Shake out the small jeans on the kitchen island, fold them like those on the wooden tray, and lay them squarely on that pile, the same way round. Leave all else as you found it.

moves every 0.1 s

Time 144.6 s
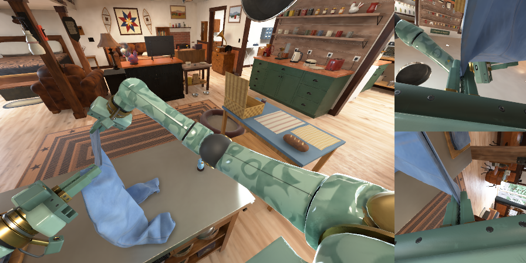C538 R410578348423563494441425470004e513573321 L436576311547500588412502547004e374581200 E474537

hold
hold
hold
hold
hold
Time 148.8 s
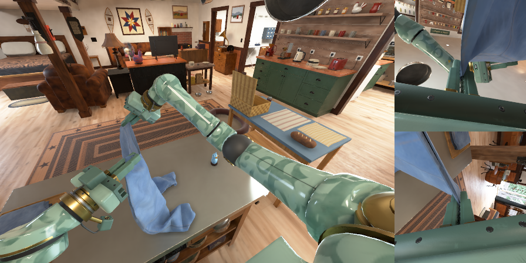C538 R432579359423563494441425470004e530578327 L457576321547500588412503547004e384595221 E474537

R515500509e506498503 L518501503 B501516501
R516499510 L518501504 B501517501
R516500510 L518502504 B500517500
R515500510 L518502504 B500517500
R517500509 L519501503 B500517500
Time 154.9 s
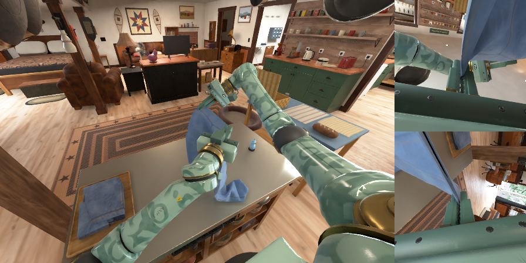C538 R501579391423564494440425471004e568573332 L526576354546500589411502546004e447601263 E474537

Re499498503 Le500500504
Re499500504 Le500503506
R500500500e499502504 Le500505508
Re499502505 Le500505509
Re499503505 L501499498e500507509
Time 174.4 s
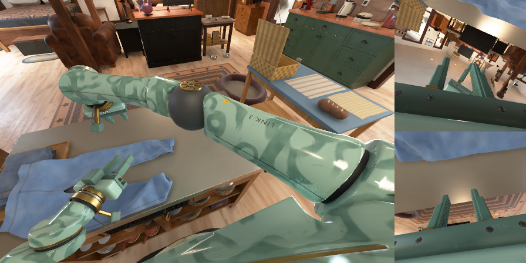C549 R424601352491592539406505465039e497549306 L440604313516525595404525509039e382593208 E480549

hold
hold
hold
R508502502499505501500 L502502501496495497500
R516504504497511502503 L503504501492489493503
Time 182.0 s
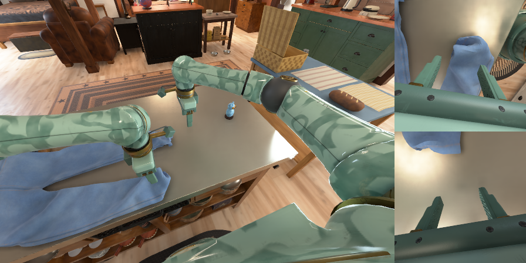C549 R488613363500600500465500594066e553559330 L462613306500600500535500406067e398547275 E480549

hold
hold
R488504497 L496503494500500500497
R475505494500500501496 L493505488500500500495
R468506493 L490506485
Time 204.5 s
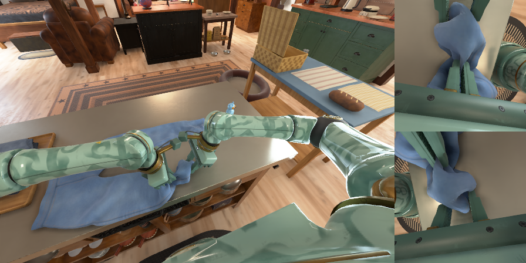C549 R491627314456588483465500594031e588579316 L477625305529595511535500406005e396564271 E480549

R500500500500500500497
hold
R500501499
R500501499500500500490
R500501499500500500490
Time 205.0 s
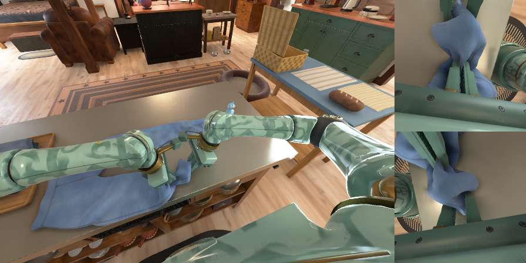C549 R491627314456588483465500594017e588579316 L477625305529595511535500406005e396564271 E480549

R500501500500500500497
hold
R500501500500500501497
hold
hold
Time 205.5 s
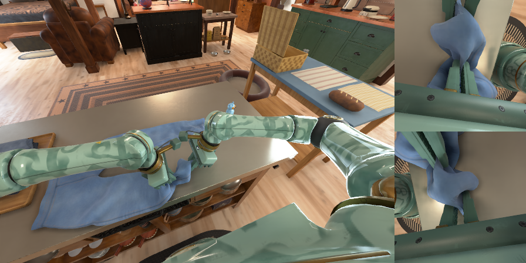C549 R491627314455588483465500594011e588579316 L477625305529595511535500406005e396564271 E480549

hold
R500501499500500499494
R500501499500500499494
R500501500
hold
hold
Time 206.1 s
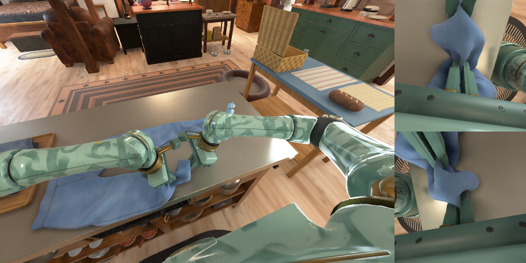C549 R491627314456588483465500594004e588579316 L477625305529595511535500406005e396564271 E480549

hold
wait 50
R503499500502500497500
R505498501503500493500
R506498502504500490500
R506498502503500490500
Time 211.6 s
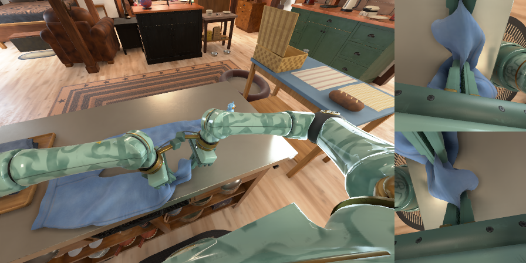C549 R493626315464592487465500594004e586576318 L477625305529595511535500406005e396564271 E480549

R506497502503500490500
R507497502503500490500
R507498502504500489500
R508500501504500489500
R508501501504500489500
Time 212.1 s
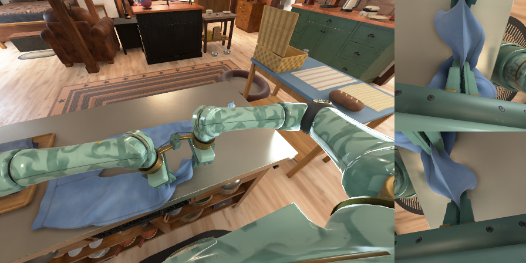C549 R497625316483598494465500594004e580571323 L477625305529595511535500406005e396564271 E480549

R508501501504500489500
R508501501504500488500
R508501501504500488500
R509500501504500488500
R509500501504500489500
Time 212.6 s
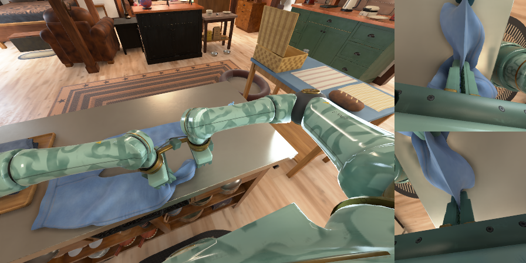C549 R501624317504600502465500594004e572566327 L477625305529595511535500406005e396564271 E480549

R509500501504500489500
R508500501504500489500
R505500501
hold
hold
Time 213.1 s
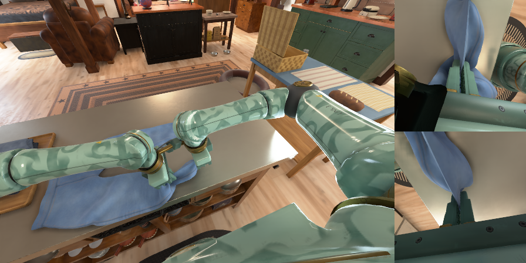C549 R504624317516599506465500594004e566562329 L477625305529595511535500406005e396564271 E480549

hold
L499502499500500500528
L499501499
R500501500500500500500
hold
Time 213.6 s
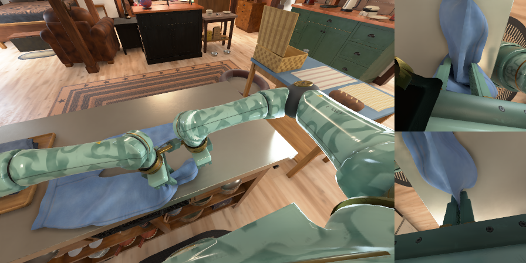C549 R504624318516599506465500594004e566562329 L477625305529595511535500406033e396564271 E480549

L500500500500500500522
hold
L500498500
L497492498500500501500
L494486497499500502500
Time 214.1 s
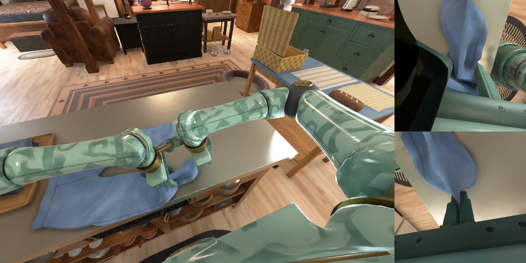C549 R504624317516599506465500594004e566562329 L476623305528595511535500406055e396562271 E480549

L492484497499500502500
L492484498499501502500
L493483497499501503500e496483501
R502501500 L493483498499500503503e496485500
R508501501 L492484500e495485499
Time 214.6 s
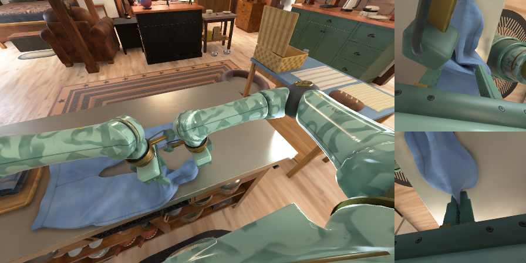C549 R505624318516599506465500594004e566562329 L472613304524597509535500406058e394555271 E480549

R516502503 L492486502500500500503
R520502504 L492487504500500500500
R521502504 L493487504500500500503
R521502504 L493486504
R521501504 L493486504
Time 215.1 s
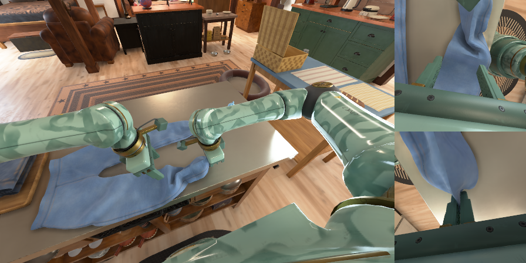C549 R515624320516599506465500594004e577561327 L468605306524597509535500406064e391550269 E480549

R521501504 L492486504
R519502504 L493488503
R512502502 L496493502
L498498501500500500503
hold
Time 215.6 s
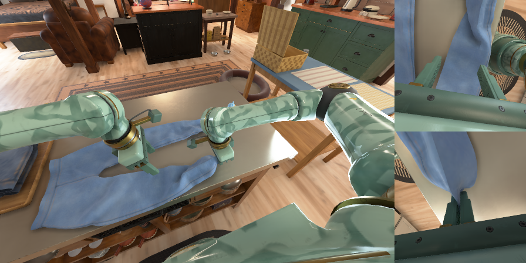C549 R521624321516599506465500594004e585561324 L466600307524597509535500406067e389546268 E480549

hold
hold
hold
R505503502
R510505504
R513506504
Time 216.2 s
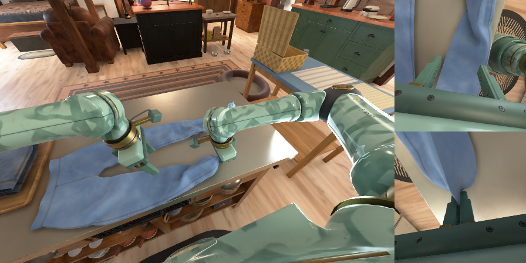C549 R523625322516599506465500594004e587561324 L466601307524597509535500406067e389546268 E480549

R512505503500500500535
R507504502
hold
R500502500
R500501500500500500538
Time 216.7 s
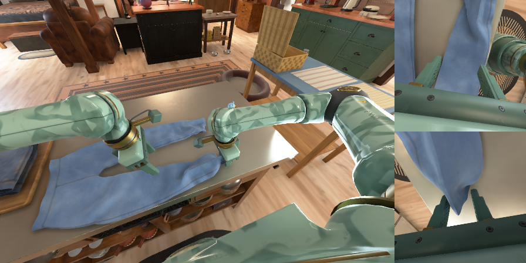C549 R526626323516599506465500594053e590561322 L466601307524597509535500406067e389546268 E480549

R501501500
R501500500 L498500499500500501503
R502494500500500502500 L486500499499500502500
R503488500499500504500 L472499499499500502500
R503484500498500505500 L465498498499500502500
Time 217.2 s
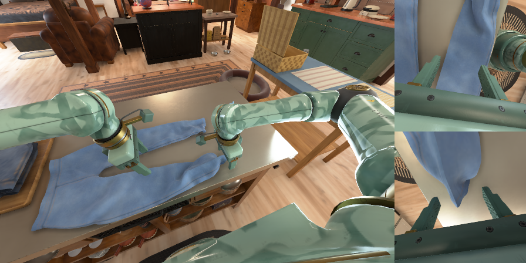C549 R527623323512599505465500594077e592560321 L458600307522597508535500406070e386545265 E480549

R502484501498500505500 L463498498499500503505
R502484501498500505500 L464498498499500503500
R502485502498500505504 L463498499499500503503
R499486507 L460498498499500504500
R496488513499500502507 L456498498499500504504
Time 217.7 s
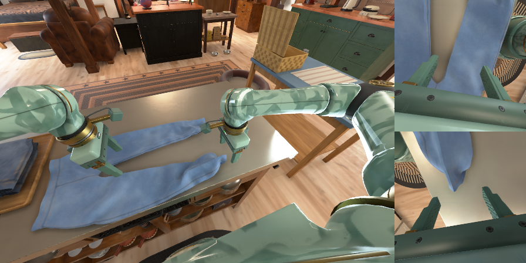C549 R527614326505600502465500594077e598555319 L438598306517598506534500406082e377543254 E480549

R493489516 L453498498499500504500
R493489517500500501510 L453497499498500504503
R493489516500500501500 L454497498498500504500
R494490516500500501503 L454497498499500504504
R493490516500500501500 L454497498499500504500
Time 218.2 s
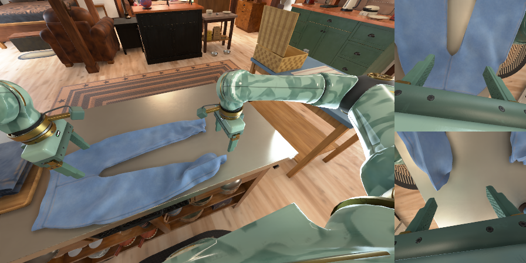C549 R524609333503600501465500594090e595553321 L416596305512599504534500406089e371542242 E480549

R493489516500500501503 L454498498499500504503
R493489516500500501500 L454498498499500504500
R493489516500500501503 L454497498499499505504
R494490516500500501500 L454497498498500505500
R493489516500500501503 L453497498498500504503
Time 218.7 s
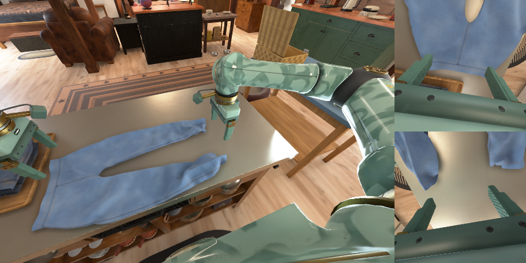C549 R520602343501600500465500594099e591550323 L389594303504600501534500406099e368542234 E480549

R493489516500500501500 L454497499499500504500
R494490515500500501500 L457498499499500504500
R497494509 L474499499
R499499503 L491500499
R500501500
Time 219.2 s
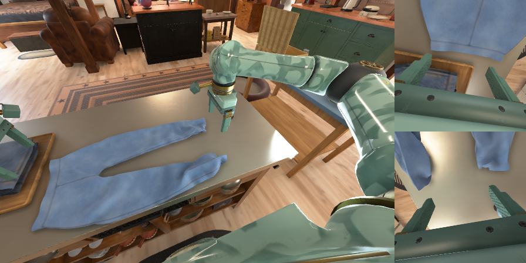C549 R518598348500600500465500594099e588548325 L375593303500600500534500406099e367542231 E480549

hold
E503500
E519502
E548505
E577509
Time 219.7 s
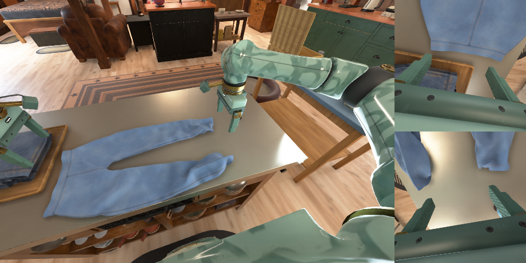C550 R525598347500600500471500596099e593548319 L380593311500600500528500404099e368542240 E484549

E592510
E583509
E556506
hold
hold
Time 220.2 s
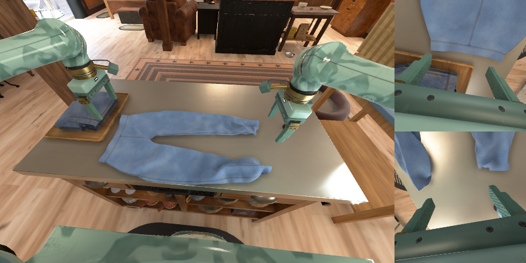C552 R566597329500600500509500600099e619547279 L417592350500600500491500400099e380541289 E505551

hold
hold
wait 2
R495508496504501496481
R489514493508502492461
R486517491510502491500
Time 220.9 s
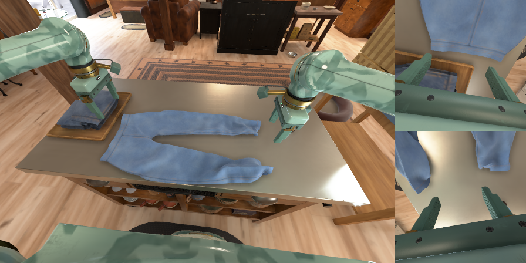C552 R564600328506600506511494599061e618548279 L418592351500600500490500400099e380541290 E506552

R487517492511502491479
R487517491511502491500
R487517491510502490480
R487516491510502490500
R487516491510502491481
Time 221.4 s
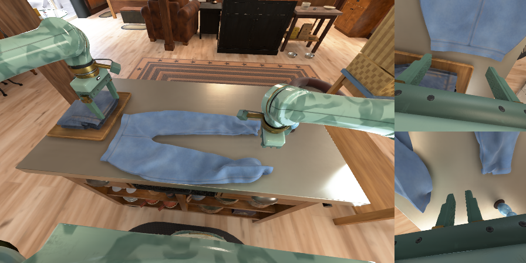C552 R557608323523594524511473596020e613551284 L418592351500600500490500400099e380541290 E506552

R487516491510502491500e480505516
R487516491509502491500
R491514491506501494500
R496513492
R500513492
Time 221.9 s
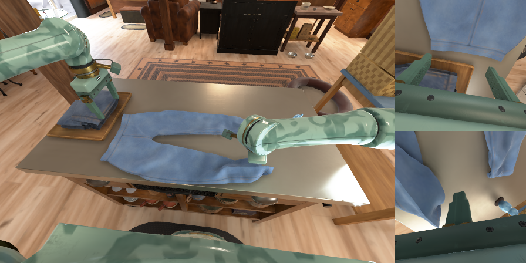C552 R552616319535587536509459591000e604554290 L418592351500600500490500400099e380541290 E506552

R500513491
R499513492
R499512492
R499510490
R499508487
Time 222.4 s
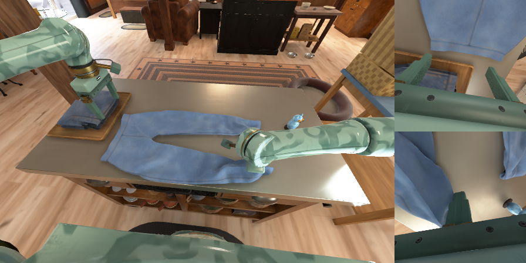C552 R552621314535587536509459591000e604558290 L418592351500600500490500400099e380541290 E506552

R499507486
R499506486
R499506486
R499506486
R499505486
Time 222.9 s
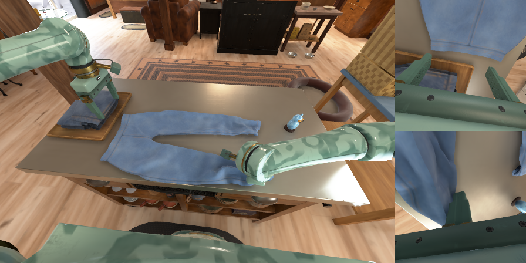C552 R551624307534587536509459591000e603560290 L418592351500600500490500400099e380541290 E506552

R499503487
R499502487
R499502487
R499502487
R499503487
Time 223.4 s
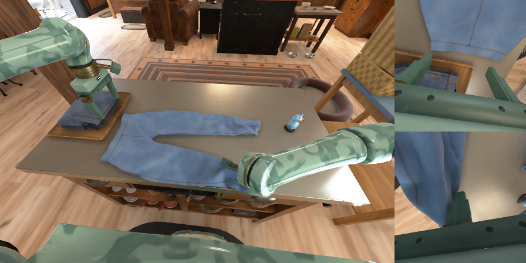C552 R551625300534587536509459591000e602560291 L418592351500600500490500400099e380541290 E506552

R499502487e497500502
R499500488499500500500
R500491494493500502500
R501481501487499504500
R502474504484499506500
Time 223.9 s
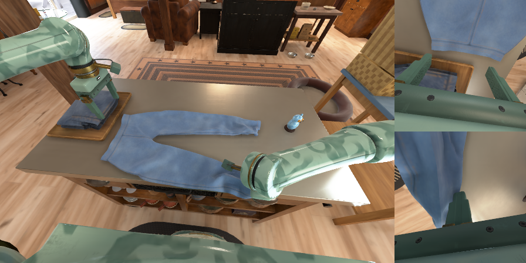C552 R550621297532591528509468594000e604557290 L418592351500600500490500400099e380541290 E506552

R502475506485499506513
R506480514489499506500
R510486523493499507513
R513490527496499507500
R513491527497499507513
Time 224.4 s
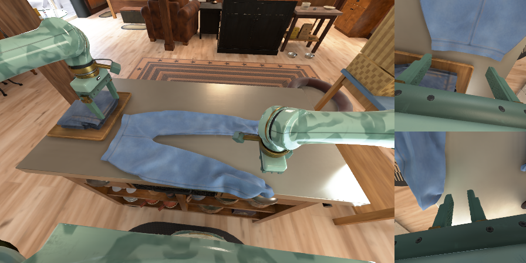C552 R554611305520597511510487599026e614552283 L418592351500600500490500400099e380541290 E506552

R513491527497499507500
R513490527497499508514
R513490528496499508500
R512491527496499507513e505499495
R512490527497500507500e501501498
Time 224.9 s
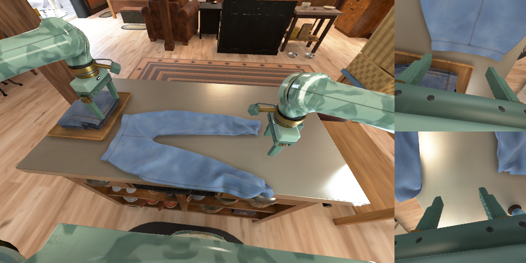C552 R560606318508600504510496599065e618552278 L418592351500600500490500400099e380541290 E506552

R511491525497500507500e501499499
R508495516
hold
R500500500
hold
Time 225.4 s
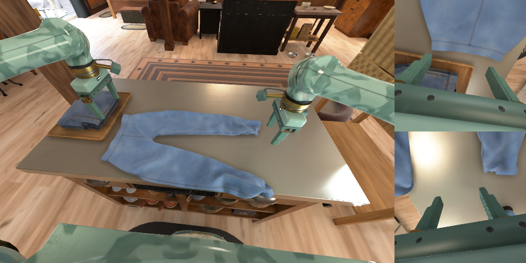C552 R564603327500600500510500600066e618552278 L418593351500600500490500400099e380541290 E506552

hold
hold
R494506487500500500487
R487511473500500500473
R484513466
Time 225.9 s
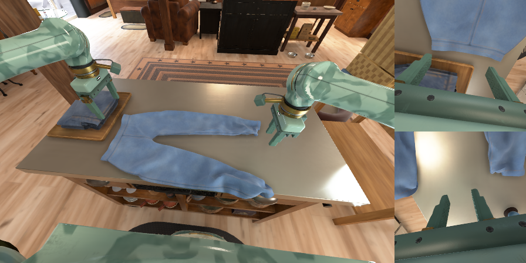C552 R562604323500600500510500600040e619553277 L418593351500600500490500400099e380541289 E506552

R484513467500500500487
R484513467
R485513467499500500487
R484513467
R484513468500500501487
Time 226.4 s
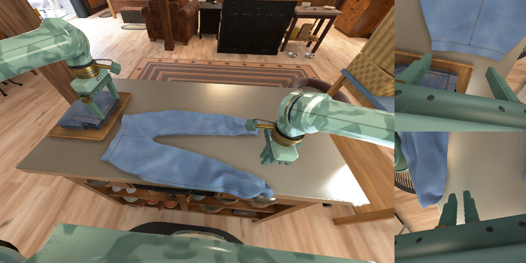C552 R553611304500600500510500600013e620556276 L418592351500600500490500400099e380541290 E506552

R484513468
R486513469
R491514481499500500500
R497516492
R500516499
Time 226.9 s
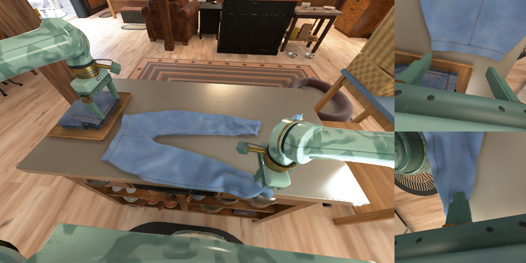C552 R547617293500600500510500600000e619560276 L418592351500600500490500400099e380541290 E506552

R500516500
R500516501
R500516500
R500516500
R501515501
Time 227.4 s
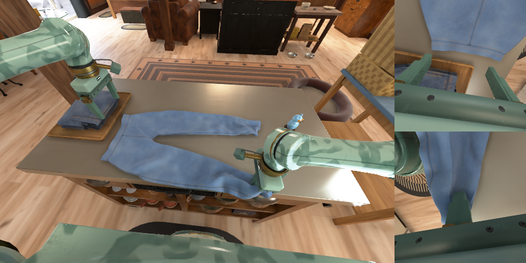C552 R547626293500600500510500600000e618565275 L418592351500600500490500400099e380541290 E506552

R501510505
R502504510
R503504514
R504504515
R504504514
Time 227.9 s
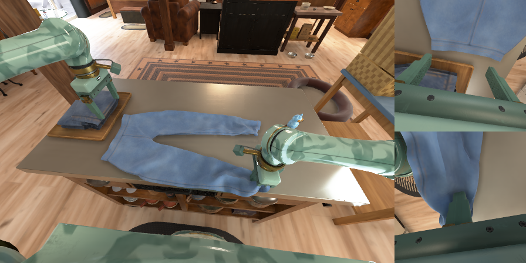C552 R548627298500600500510500600000e617566275 L418593351500600500490500400099e380541290 E506552

R503504514
R503504515
R503504515
R503504514
R504501513
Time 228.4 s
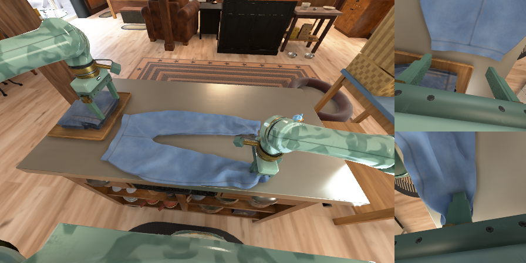C552 R549627305500600500510500600000e616566276 L418593351500600500490500400099e380541290 E506552

R503490510
R502478506
R502470502e503482503
R502469503501500500516
R508476515
